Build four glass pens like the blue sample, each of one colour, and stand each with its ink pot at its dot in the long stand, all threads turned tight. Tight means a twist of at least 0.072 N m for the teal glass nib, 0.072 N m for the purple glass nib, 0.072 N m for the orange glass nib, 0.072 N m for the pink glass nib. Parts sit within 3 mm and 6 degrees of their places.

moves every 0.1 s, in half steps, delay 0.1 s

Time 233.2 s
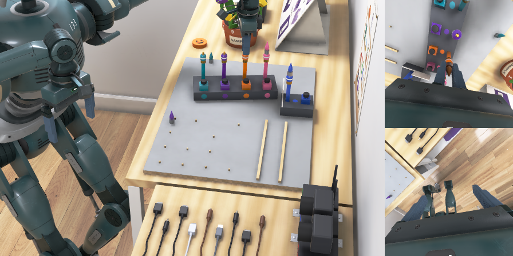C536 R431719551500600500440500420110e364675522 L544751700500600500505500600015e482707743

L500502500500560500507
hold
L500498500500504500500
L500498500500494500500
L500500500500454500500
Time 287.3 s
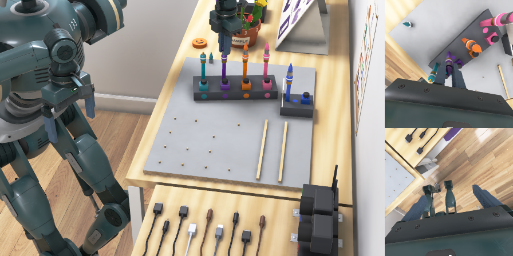C536 R431719551500600500440500420110e364675522 L527751700500600500549500413015e470690749

L499500501499608501500e500512503
L500500500500608500500
L500500500500608500500
L500500500499610501500
L500500500499610501500
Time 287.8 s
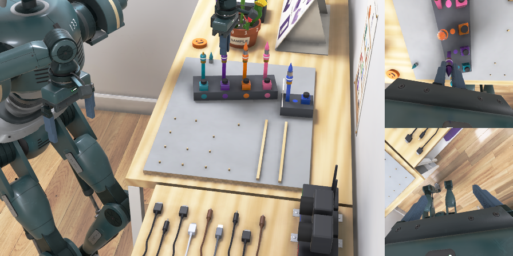C536 R431719552500600500440500420110e364675522 L527751700500600500453500412015e470692750

L500500500499608501500
L499500499499608501500
L499500499499608501500
L500500500499608501500
L500500500499610501500
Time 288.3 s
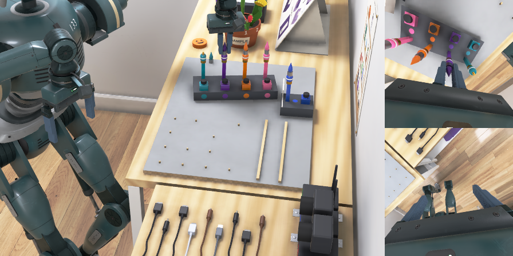C536 R431719551500600500440500420110e364675522 L527751700500600500400500493015e470693750

L500498500499608501500
L500498500499608501500
L499498501499610501500e497506503
L499500501499610499500
L500500500500608500500
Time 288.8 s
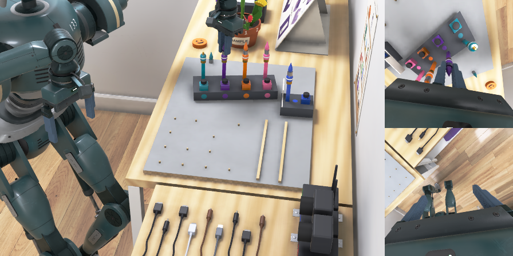C536 R431719551500600500440500420110e364675522 L527751700499600500441500581015e470694750

L500500500500602500504
L500500500500564500500
L499500501500524500500
hold
hold
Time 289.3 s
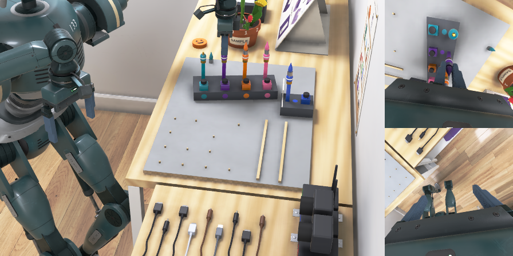C536 R431719551500600500440500420110e364675522 L527751700500600500506500600015e470694750

L500500500501500501504
hold
hold
hold
L500500500500544500500
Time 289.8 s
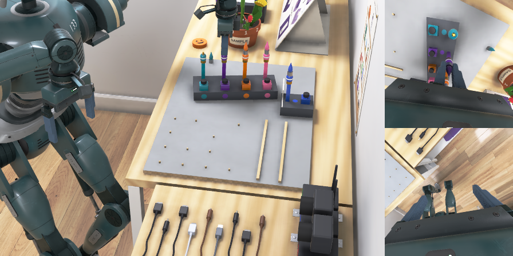C536 R431719551500600500440500420110e364675522 L527751700500600500506500600015e471694750

L500500500499580501500
L500500500499560501500
L500500500500524500504
hold
hold
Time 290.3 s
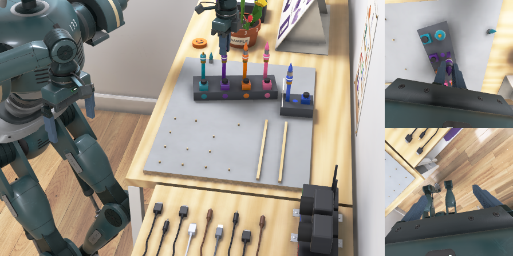C536 R431719551500600500440500420110e364675522 L527751700499600500544500590015e471695750

hold
hold
L500500500500500500512
hold
hold
hold
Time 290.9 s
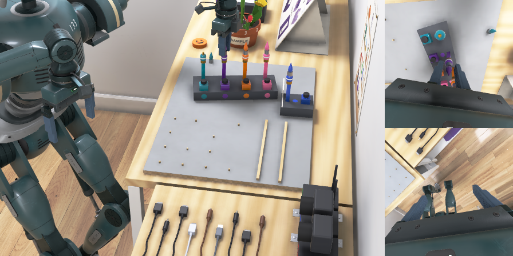C536 R431719551500600500440500420110e364675522 L527751700499600500544500590027e471695750

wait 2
L500478500
L500454503500498500503
L499432510500490500500
L496422518500482500500e493498504
L491450538500482500500e473488513
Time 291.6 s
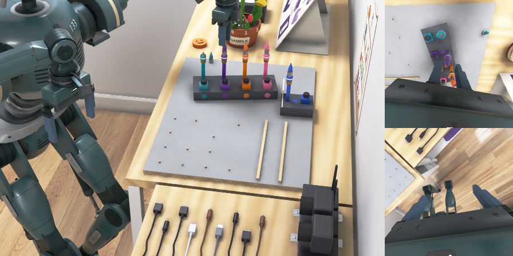C536 R431719551500600500440500420110e364675522 L526740701499600500540500592030e470694750

L486492558500482500500
L480534573500478500500
L479560580500476500500
L479576577500474500500
L480582575500474500500
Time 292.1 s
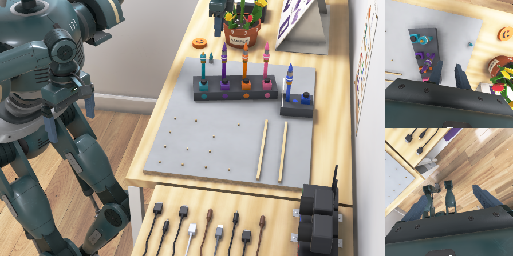C536 R431719551500600500440500420110e364675522 L522745719500600499520501598030e458687754

L480582573500474500500
L482580571501474499500
L483572561503476500500
L487562548501482501500
L492540528500488500500
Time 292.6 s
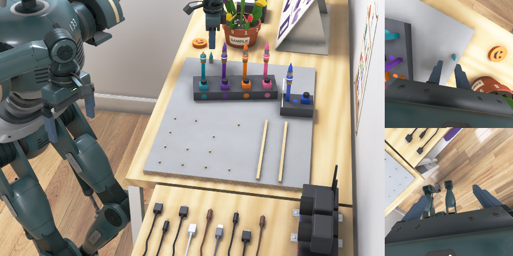C536 R431719552500600500440500420110e364675522 L517766736499600500497500600030e450684756

L496522513500494500500
L500508503
hold
L500500500
hold
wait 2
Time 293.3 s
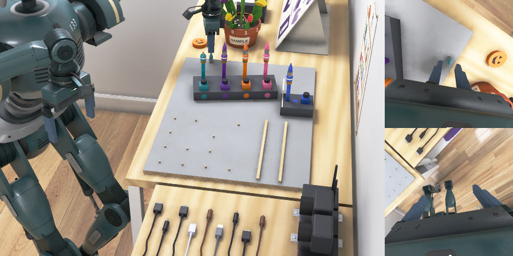C536 R431719551500600500440500420110e364675522 L516770739499600500493500600030e450684756

hold
L500508500
L501518501
L503532503500498500500
L503540500500498497500
L500542500
L500538500
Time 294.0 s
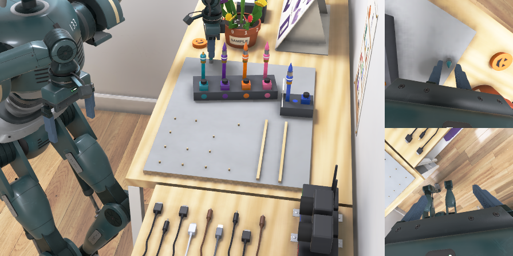C536 R431719552500600500440500420110e364675522 L517777739500600500492500600030e452686756

L500526500
L500516500
L500508500
hold
hold
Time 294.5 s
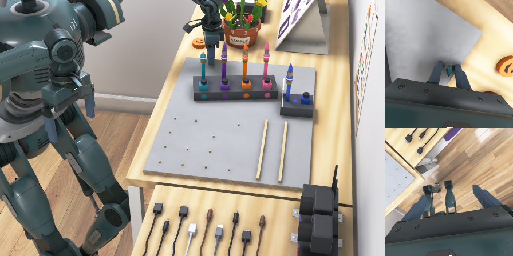C536 R431719552500600500440500420110e364675522 L517783739500600500492500600030e455687755

L500500500500500500482
hold
hold
hold
hold
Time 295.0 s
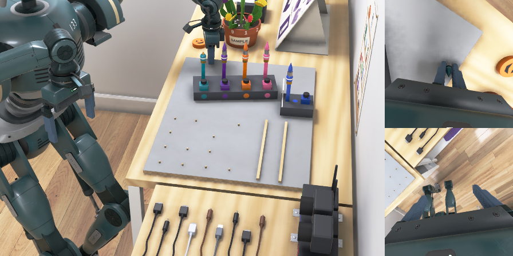C536 R431719551500600500440500420110e364675522 L517783739500600500492500600015e455687755

hold
L500478500500498500496
L500454497500494500500e479492505
L498426487500484500500e470486505
L498408473500476500500
L493406452501472501500
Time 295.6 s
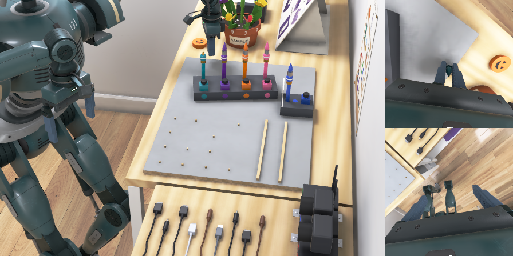C536 R431719552500600500440500420110e364675522 L517771738501600500484500599015e451686756

L490418432500472503500
L488434417499470501500
L487446407500470500500
L486454401500472500500
L488460400500472500500
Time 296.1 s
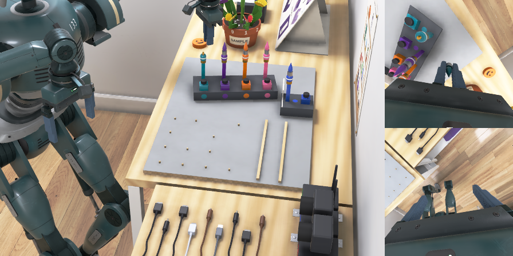C536 R431719552500600500440500420110e364675522 L513750714500600501456500590015e452681754

L490474418499476501500
L492486439499482501500
L495496465
L497504486500496500500
hold
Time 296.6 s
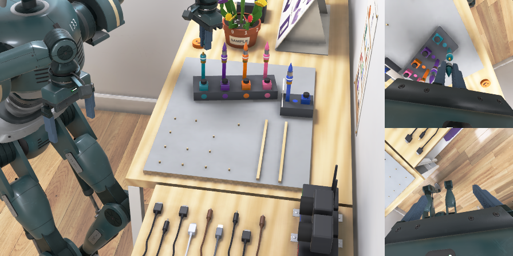C536 R431719551500600500440500420110e364675522 L512747700500600500444499583015e459683753

hold
hold
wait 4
L496500499e497506503
L493500496
L493500496
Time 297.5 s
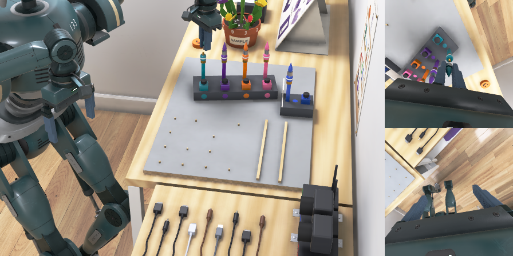C536 R431719551500600500440500420110e364675522 L511747700500600500444500583015e458684753

L493502496
L494506497
L497508500
L499508501
L500510500
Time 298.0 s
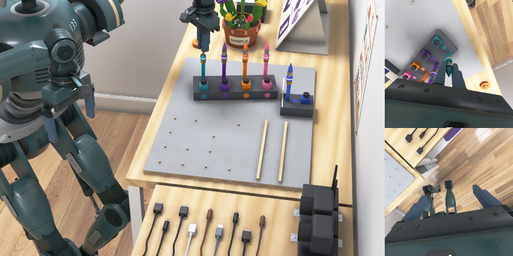C536 R431719551500600500440500420110e364675522 L510748699500600500444500583015e458684753

L500512500
L500514500
L501510501
L500506500
L500502500
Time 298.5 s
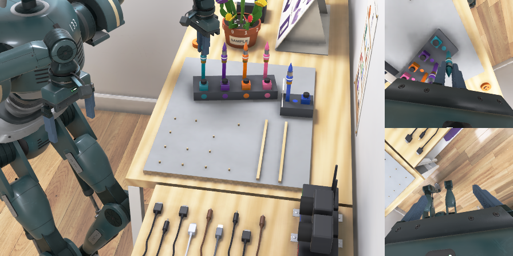C536 R431719551500600500440500420110e364675522 L510751699500600500444500583015e459684753

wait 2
L500502500500544500500
L500502500499590501500
L500502500499606501500
L500502500499608501500
L500502500499612501500
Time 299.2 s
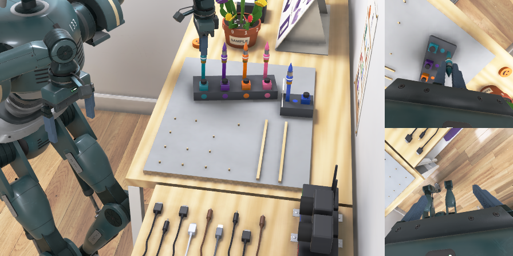C536 R431719551500600500440500420110e364675522 L510751699500600500492500600015e459685753

L500502500500604500510
L500502500500566500508
hold
hold
L500500500500492500500
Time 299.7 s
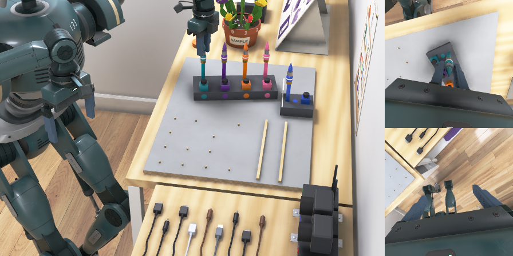C536 R431719551500600500440500420110e364675522 L510751699500600500558500581023e459687754

L500500500500454500500
L500500500500414500500
L500500500501392499500e500498500
L500500500501388499500
L500500500500390500500
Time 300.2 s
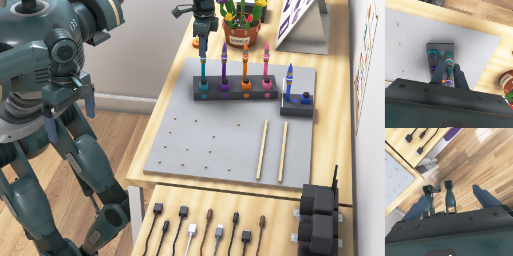C536 R431719551500600500440500420110e364675522 L510751699500600500508500600023e459686754

L500500500500388500500
L500500500501390499500
L500500500501390499500
L500500500501390499500
L500500500500388500500
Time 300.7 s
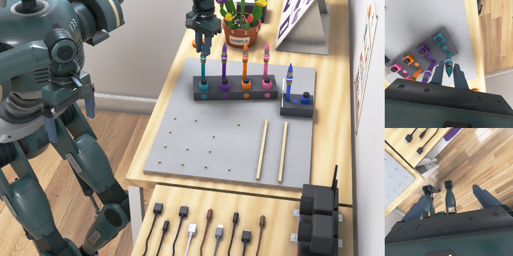C536 R431719552500600500440500420110e364675522 L510751699500600500419500559023e458682753

L501500499500390500500
L500500500501388499500
L500500500501388499500
L500498500501390499500e498488496
L500500500501390499500
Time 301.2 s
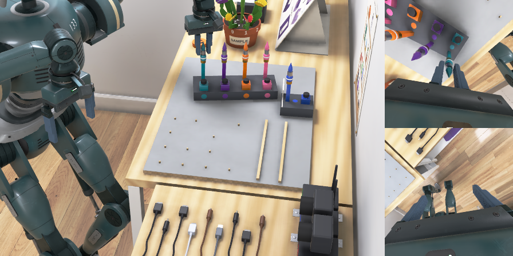C536 R431719551500600500440500420110e364675522 L510751699500600500408500461023e458678751

L500500500501390499500
L500500500500390500500
L500500500500388500500
L500500500501390499500
L500500500501390499500
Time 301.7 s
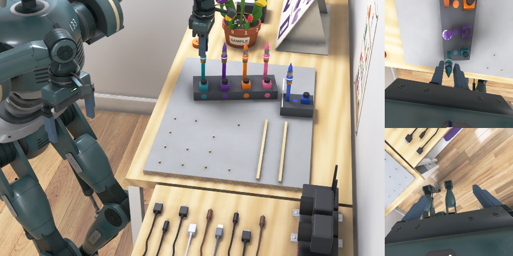C536 R431719551500600500440500420110e364675522 L510751699499600500486500401023e458673749

L500500500501392499500
L500500500501390499500
L500500500500388500500
L500500500500388500500
L500500500501390499500e500472480
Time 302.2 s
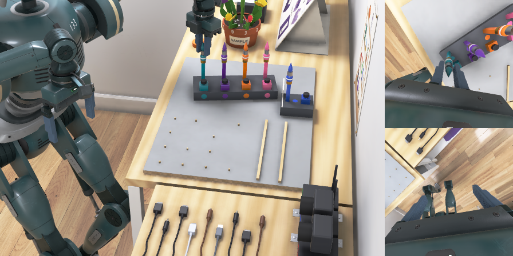C536 R431719551500600500440500420110e364675522 L510751699500600500578500437023e458666744

L500500500501390499500
L500498500501388499500
L500500500500396500500
L500500500500434500500
hold
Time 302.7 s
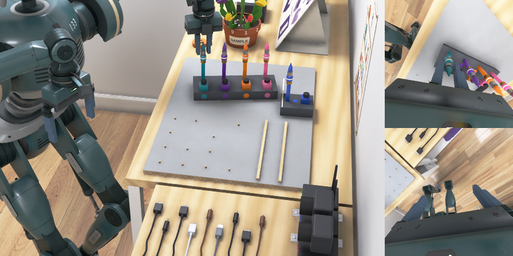C536 R431719551500600500440500420110e364675522 L510751699500600500592500538023e458656736

hold
hold
L500500500500500500489
hold
hold
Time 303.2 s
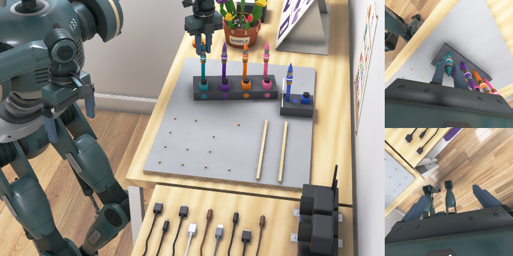C536 R431719551500600500440500420110e364675522 L510751699500600500591500542017e458656736

hold
L500500500500524500500
L500500500500566500496
L500500500499596501500
L500500500499606501500
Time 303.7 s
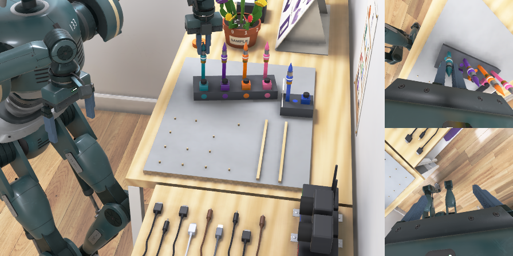C536 R431719552500600500440500420110e364675522 L510751699500600500600500502015e458660740

L500500500499608501500
L500500500500608500500
L500500500500606500500
L500500500499608501500
L500500500499608501500
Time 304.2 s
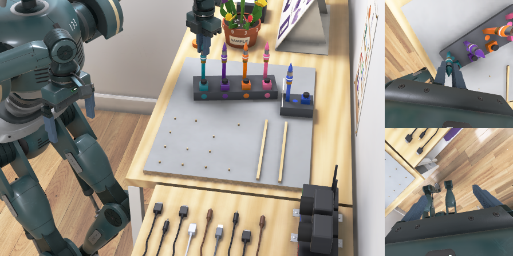C536 R431719551500600500440500420110e364675522 L510751699500600500564500423015e458667745

L500500500500606500500
L500500500500606500500
L500500500499608501500
L500500500499606501500
L500500500499608501500
